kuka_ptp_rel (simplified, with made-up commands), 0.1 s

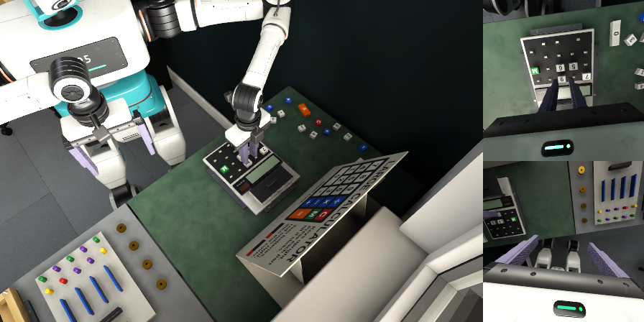R joints 111 12 -86 97 -69 96 -93, 373 8 254, 0 0 -100, 0 -100 0, 128. L joints 103 71 -113 117 -92 78 -115, 388 334 65, 1 0 -100, -33 94 0, 26. Torso joints 291. Base. Camera 874 121 905, -49 19 -85, 41 91 -3

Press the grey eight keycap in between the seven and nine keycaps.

R: PTP_REL {A1 -0.02, A2 0.06, A3 0.00, A4 0.03, A5 -0.01, A6 -0.01, A7 -0.02}
L: PTP_REL {A1 0.13, A2 2.89, A3 0.32, A4 -0.20, A5 -1.11, A6 0.45, A7 1.87}
L: GRIP(35.3)
